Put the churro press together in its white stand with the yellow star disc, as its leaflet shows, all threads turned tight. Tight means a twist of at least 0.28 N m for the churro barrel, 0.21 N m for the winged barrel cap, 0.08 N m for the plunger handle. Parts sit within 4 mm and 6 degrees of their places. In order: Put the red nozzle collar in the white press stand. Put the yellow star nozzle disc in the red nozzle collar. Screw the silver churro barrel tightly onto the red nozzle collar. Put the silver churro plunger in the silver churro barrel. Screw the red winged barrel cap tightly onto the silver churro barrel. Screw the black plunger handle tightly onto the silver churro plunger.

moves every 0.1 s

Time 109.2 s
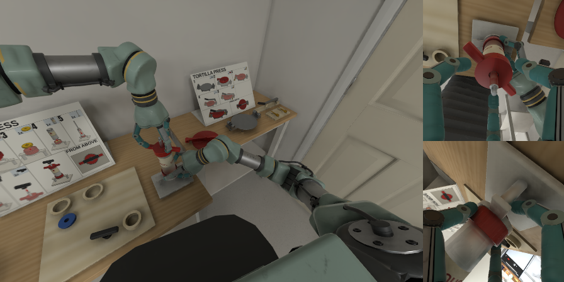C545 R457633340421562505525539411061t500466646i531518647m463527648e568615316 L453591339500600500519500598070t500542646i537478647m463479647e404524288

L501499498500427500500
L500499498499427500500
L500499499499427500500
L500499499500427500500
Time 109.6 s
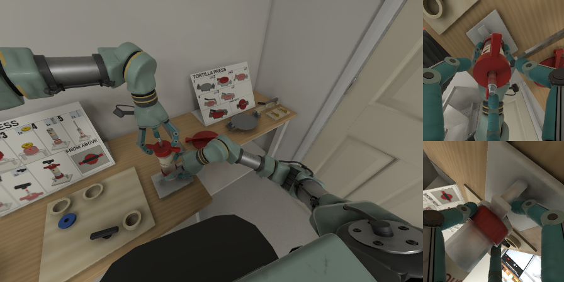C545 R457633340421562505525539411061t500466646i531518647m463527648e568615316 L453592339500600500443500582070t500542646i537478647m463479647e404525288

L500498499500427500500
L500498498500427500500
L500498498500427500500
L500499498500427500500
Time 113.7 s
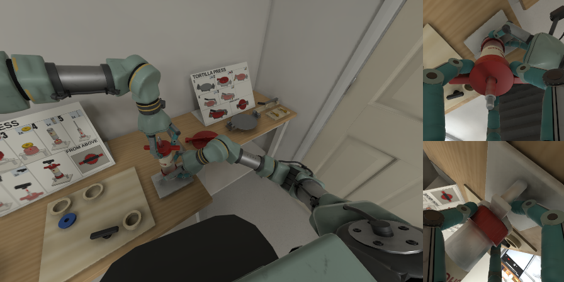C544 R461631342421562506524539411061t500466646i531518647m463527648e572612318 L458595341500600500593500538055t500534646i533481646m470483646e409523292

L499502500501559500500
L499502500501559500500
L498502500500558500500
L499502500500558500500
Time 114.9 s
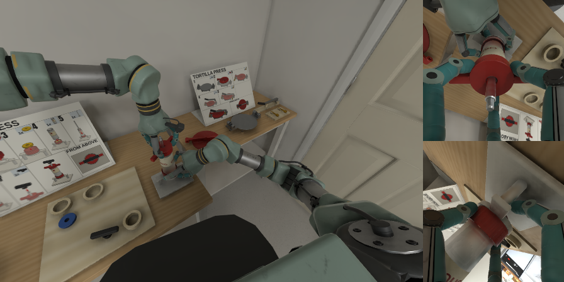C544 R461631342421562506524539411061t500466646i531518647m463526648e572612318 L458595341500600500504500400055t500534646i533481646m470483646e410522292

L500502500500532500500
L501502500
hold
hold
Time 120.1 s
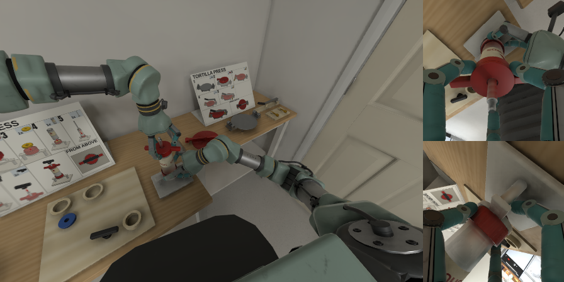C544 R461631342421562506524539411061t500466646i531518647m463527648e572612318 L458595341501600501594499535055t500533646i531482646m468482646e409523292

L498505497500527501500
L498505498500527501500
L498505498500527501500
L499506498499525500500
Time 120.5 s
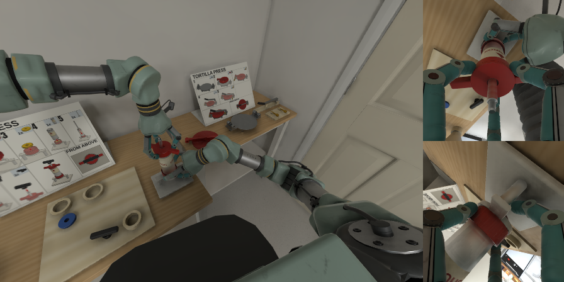C544 R461631342421562506524539411061t500466646i531518647m463527648e572613318 L458595341500600501599500510055t500534646i530482646m467483646e409522292

L498506498499520500500
L498506498500515500500
R500499499500500500500 L500499499500498500500t500478492i477517490m529512489
hold
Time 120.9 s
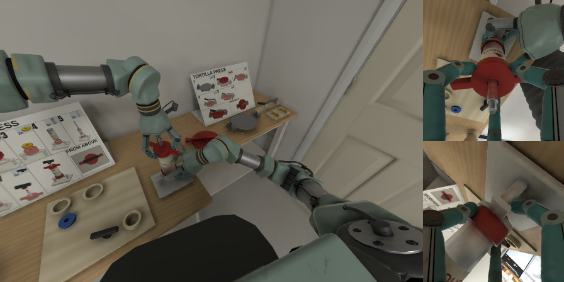C544 R461631342421562506524539411061t500466646i531518647m463527648e572613318 L458595341501600500600499494055t500534646i529481645m466483646e409522292

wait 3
L499499499t500482494i480513492m523512492
Lt500493498i492505498m509505498
L499498499t500501500i501500500m499500500
L499496499t500502500i502499500m498499500
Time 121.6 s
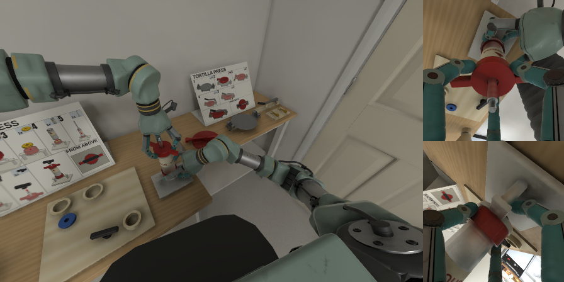C544 R461631342421562505524538411061t500467646i531518647m463527648e572613318 L458595341501600500600499500058t500536646i532482646m466481646e410522292

L500485499t500503500i502499500m498498500
L500471498t500503500i503498500m497498500
L500451498t500513500i509494500m491494500
L499438495501497500500t500519500i515491500m486491500
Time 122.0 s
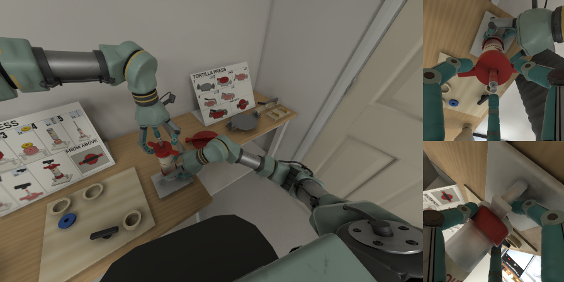C545 R457633340421562505524538411061t500467646i531518647m463527648e568615316 L454591339501600500600499501067t500541646i536480646m462479646e406521287

L493440489505485500500m489493500
L487452481508471500500t500508500i508495500
L481475475511459499500m498499500
L478494472513453497500
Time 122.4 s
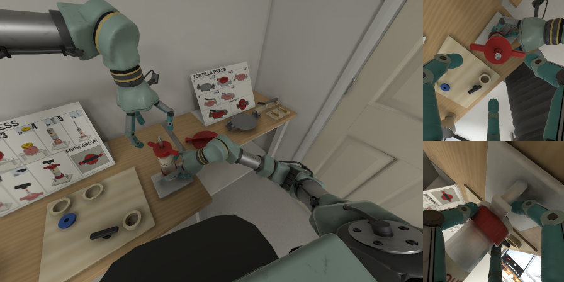C544 R461631342421561505524538411061t500467646i531518647m463527648e572613317 L454572336499600509595498530096t500556646i548472646m452472646e406508282

L478507471514451495500
L478512470514450493500
L478513470514450491500
L478513470513450489500
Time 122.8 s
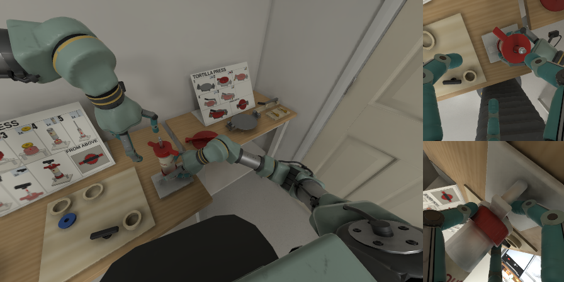C544 R461631342421562505524538411061t500467646i531518647m463527648e572612317 L447576328498597524566483573096t500556646i548472646m452472646e394509273

L477514470512449487500
L477514469510449485500
L476515469509448484500
L476514469506448483500
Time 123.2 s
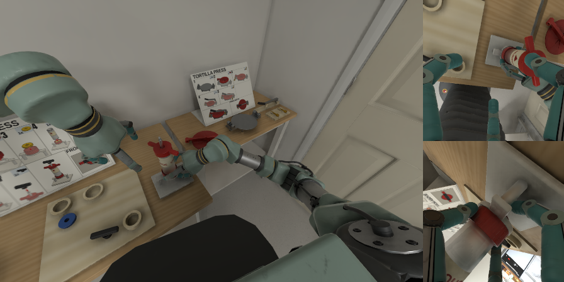C544 R461631342421562505524538411061t500467646i531518647m463527648e572612318 L439581319497594534514467593096t500556646i548472646m452472646e382514265

L476515470504448482500
L476515470501448481500
L476515470499448481500
L476514471496448482500e478522477
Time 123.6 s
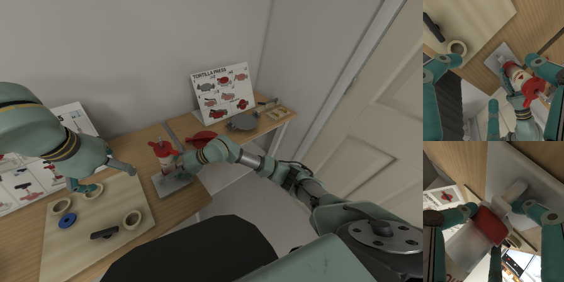C544 R461631342421562505524538411061t500467646i531518647m463527648e572612318 L431586310497594534455469583096t500556646i548472646m452472646e373522257

L476513471493448483500
L477513472491449485500
L477513473489450486500
L478514473488450488500
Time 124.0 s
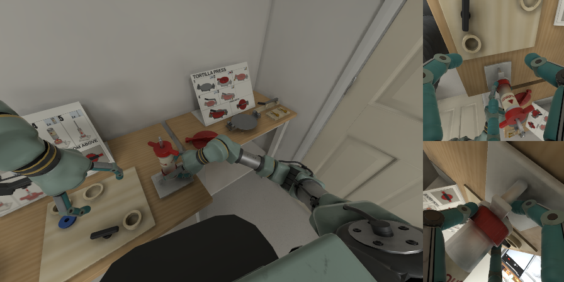C544 R461631342421562505524538411061t500467646i531518647m463527648e572612318 L425590302497597524417484553096t500556646i548472646m452472646e367528250

L478516474488450489500
L478522474487450491500
L479536475488452493500e489526486
L481552477488456495500
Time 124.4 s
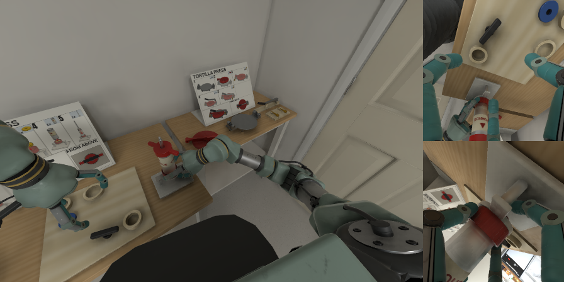C544 R461631342421562505524538411061t500467646i531518647m463527648e572612318 L416599293499600508400500496096t500556646i548472646m452472646e363535245

L486564482491466497500
L491568487493477499500
L495559493
L498545496498494500500
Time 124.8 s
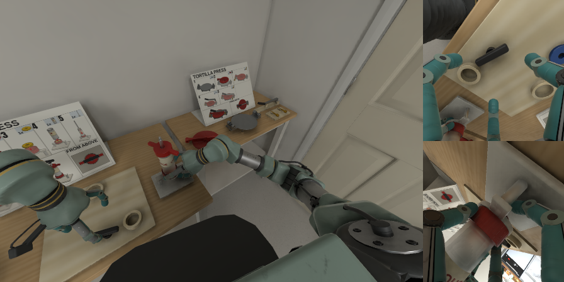C544 R461631342421562505524538411061t500467646i531518647m463527648e573612318 L413619289500600500404500471096t500556646i548472646m452472646e361547244

L500527498500498500500
hold
hold
hold
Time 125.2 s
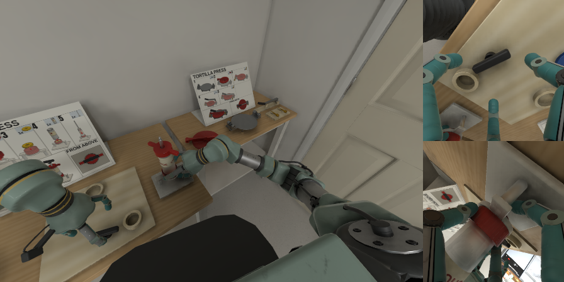C544 R461631342421562505524538411061t500467646i531518647m463527648e572612318 L413625289500600500405500469096t500556646i548472646m452472646e361552244

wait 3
L501498500
L502498500
hold
hold
L501499500
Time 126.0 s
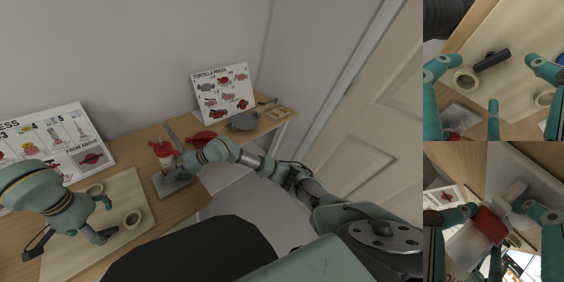C544 R461631342421562505524538411061t500467646i531518647m463527648e572613318 L413624289500600500405500470096t500556646i548472646m452472646e361552244

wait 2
L502507498500501500500
L503516497
L503524497
L503527498500501500500e503514507
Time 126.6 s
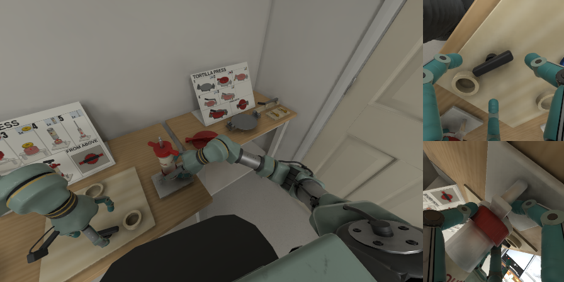C544 R461631342421562505524538411061t500467646i531518647m463527648e572613318 L414628289500600500404500470096t500556646i548472646m452472646e361554245

L502526498e503511507
L502523499e503512506
L501515499
L501507499
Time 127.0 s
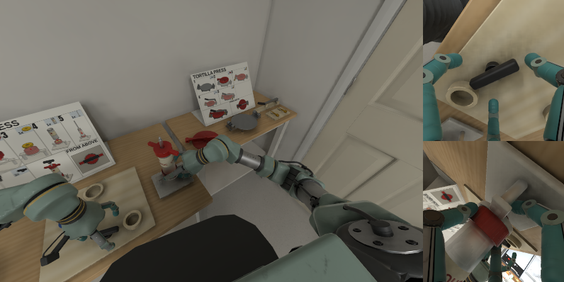C544 R461631342421562505524538411061t500467646i531518647m463527648e572612318 L414637288500600500404500471096t500556646i548472646m452472646e361558246

hold
hold
hold
Lt500491500i491506500m510505500
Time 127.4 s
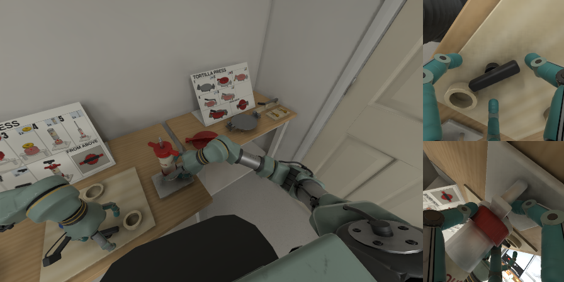C544 R461631342421562505524538411061t500467646i531518647m463527648e572613317 L414638289500600500404500471096t500556646i548472646m452472646e361559246

Li487508501m514508501
Li491506503m510506503
Lt500497500i492505503m509505503
Li490505502m510506502
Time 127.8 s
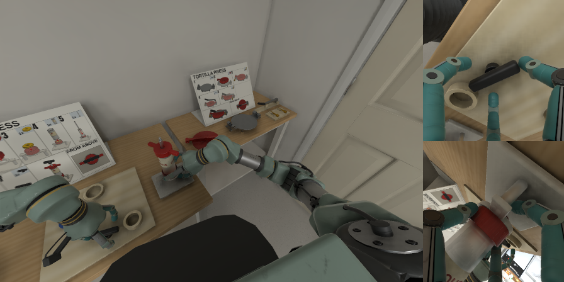C544 R461631342421562505524538411061t500467646i531518647m463527648e572613318 L414638288500600500404500471071t500547646i536479649m464479649e361559246

Li488507500m512507500
Li487507499m513508499
Li487508499m513508498
Li487507498m513508498
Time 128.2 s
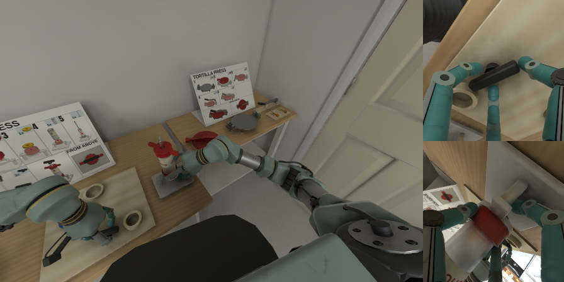C544 R461631342421562505524538411061t500467646i531518647m463527648e572613318 L414638288500600500404500471048t500547646i521488649m480488648e361559246

Li488507498m511506498
hold
Li494504498m505503498
Li491505497m508503497
Lt500499500i488506495m511504496
